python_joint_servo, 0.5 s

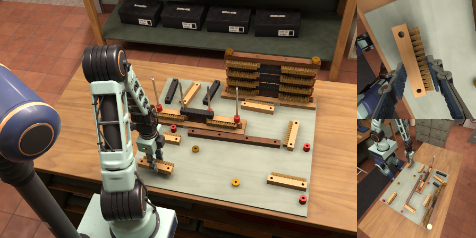R joints -17 29 -6 136 10 15 -84, 351 62 895, 0 0 -100, 100 -8 0, 39. Torso joints 429. Base. Camera -403 -382 2131, 60 26 -76, 27 -96 -11
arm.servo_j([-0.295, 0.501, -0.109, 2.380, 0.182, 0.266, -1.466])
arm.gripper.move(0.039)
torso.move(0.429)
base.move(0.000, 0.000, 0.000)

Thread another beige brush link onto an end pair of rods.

arm.servo_j([-0.553, 0.398, -0.423, 2.183, 0.274, 0.615, -0.847])
arm.gripper.move(0.030)
